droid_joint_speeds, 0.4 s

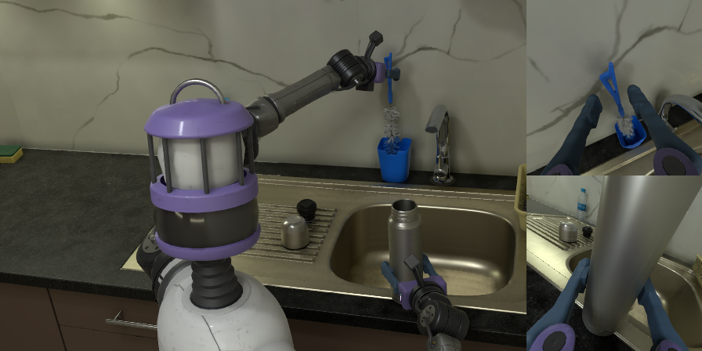R joints 39 -1 -50 84 -111 30 -37, 517 206 936, 29 95 -9, 96 -29 0, 65. L joints 111 43 -113 37 -108 38 40, 766 630 1164, 79 46 -40, 51 -86 4, 40. Torso joints 179. Camera -244 -883 1900, 35 81 -48, 89 -45 -11

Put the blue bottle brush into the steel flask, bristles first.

[0.00, 0.00, 0.00, 0.00, 0.00, 0.00, 0.00, 0.45, -0.12, -0.24, 0.17, -0.55, 0.30, -0.03, -0.49, 0.60, 0.000]
